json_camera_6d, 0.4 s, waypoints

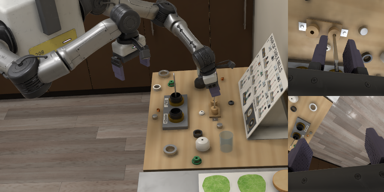R -37 -88 1472, 11 81 57, -75 45 -49, 94. L 307 -22 2004, 36 79 49, -7 55 -83, 30. Base. Camera 2127, -11 -81 -57
{"right": {"position": [-0.037, -0.088, 1.472], "rotation": [0.656, 0.371, -0.657, -0.746, 0.447, -0.494], "gripper": 0.094}, "left": {"position": [0.307, -0.022, 2.004], "rotation": [0.931, -0.261, -0.257, -0.074, 0.552, -0.831], "gripper": 0.030}, "base": [0.000, 0.000, 0.000]}

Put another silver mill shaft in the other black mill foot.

{"right": {"position": [-0.037, -0.088, 1.472], "rotation": [0.657, 0.371, -0.657, -0.746, 0.447, -0.494], "gripper": 0.094}, "left": {"position": [0.307, -0.022, 2.004], "rotation": [0.931, -0.261, -0.257, -0.074, 0.552, -0.830], "gripper": 0.000}, "base": [0.000, 0.000, 0.000]}
